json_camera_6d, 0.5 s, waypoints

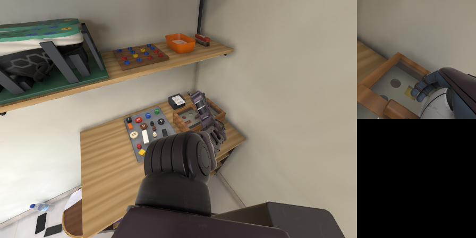R 159 -83 863, -13 49 86, 85 -40 35, 35, tips 13 16 104, 20 63 105, 5 63 105, -8 34 56, -18 33 50. Base. Head -83 49. Camera 754, 0 -66 -75
{"arm": {"position": [0.159, -0.083, 0.863], "rotation": [-0.516, -0.775, 0.365, 0.847, -0.398, 0.352], "gripper": 0.035, "thumb": [0.013, 0.016, 0.104], "index": [0.020, 0.063, 0.105], "middle": [0.005, 0.063, 0.105], "ring": [-0.008, 0.034, 0.056], "little": [-0.018, 0.033, 0.050]}, "base": [0.000, 0.000, 0.000], "head": [-1.448, 0.849]}

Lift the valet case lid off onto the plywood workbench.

{"arm": {"position": [0.159, -0.057, 0.885], "rotation": [-0.509, -0.781, 0.362, 0.852, -0.395, 0.345], "gripper": 0.035, "thumb": [0.013, 0.015, 0.104], "index": [0.020, 0.064, 0.105], "middle": [0.005, 0.063, 0.105], "ring": [-0.008, 0.033, 0.056], "little": [-0.018, 0.033, 0.050]}, "base": [0.000, 0.000, 0.000], "head": [-1.448, 0.849]}
